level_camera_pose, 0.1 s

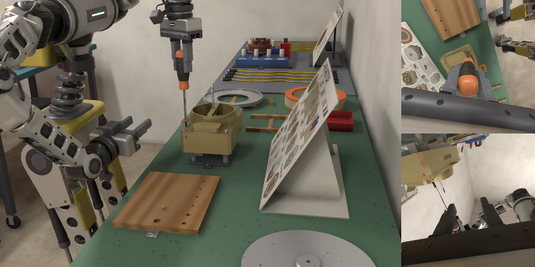R -173 377 1078, 47 -15 87, -88 1 47, 48. L -54 246 1122, 1 100 0, -65 1 76, 31. Base. Camera 529, -1 36 93, 100 4 0
R457594520547485587412501547048 L487562531501600500435501576031 B500500500

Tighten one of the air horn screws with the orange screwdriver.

L487563531501600500442501581014
